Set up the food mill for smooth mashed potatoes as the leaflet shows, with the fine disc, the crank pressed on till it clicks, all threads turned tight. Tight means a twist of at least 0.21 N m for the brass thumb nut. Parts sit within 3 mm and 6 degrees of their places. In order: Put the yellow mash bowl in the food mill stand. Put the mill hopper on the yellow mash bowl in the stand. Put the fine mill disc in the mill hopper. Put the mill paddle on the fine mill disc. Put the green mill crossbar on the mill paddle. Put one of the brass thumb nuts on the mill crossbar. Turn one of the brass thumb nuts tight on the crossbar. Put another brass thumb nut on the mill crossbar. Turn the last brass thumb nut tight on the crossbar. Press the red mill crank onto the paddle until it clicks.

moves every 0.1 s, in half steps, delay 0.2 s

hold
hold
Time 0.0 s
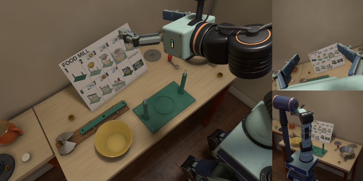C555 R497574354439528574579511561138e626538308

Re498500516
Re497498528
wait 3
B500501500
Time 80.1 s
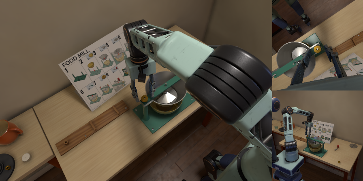C555 R493657351504599488412498452054e529553285

R501500498508398509500
R501500498504400505500e530480510
R500500500502400501500
R500500500500400500500
R500498500500400500500
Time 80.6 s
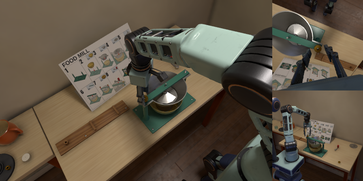C555 R494657350501600499489499401054e539547287

R500498500500400500500e517494515
R500500500500398500500
R500500500500400500500
R500500500500398500500
R500500500500400500500e512496511
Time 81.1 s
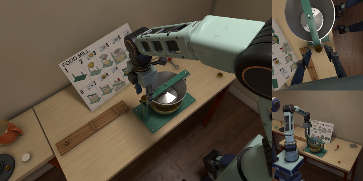C555 R493657350501600499574499433054e544545292

R500500500500398500500
R500500500500400500500
R500500500500410500500
R500500500500420500500
R500500500500440500500
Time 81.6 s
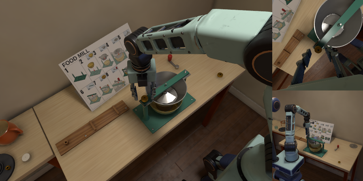C555 R494657350501600499598499520054e548544296

R500500500500462500500
R500500500500482500500
hold
hold
R501508498
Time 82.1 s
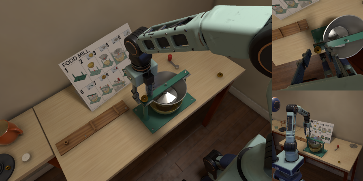C555 R494657350501600500582500557054e549544297

R501514498
R501516498
R501514498
R500510500
R500504500498500499500
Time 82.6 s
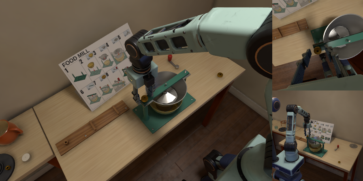C555 R494660350501600500582500557054e548544298

hold
R500500500500500500460
R500500500500500500460
R500498500500500500460
R500500500500500500460
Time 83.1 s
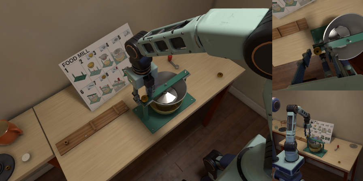C555 R494660350501600499582499557043e547545298

R500500500500500500470
hold
R502500501500504500500e498500493
R502500501500522500500e494500491
R502500501500546500500
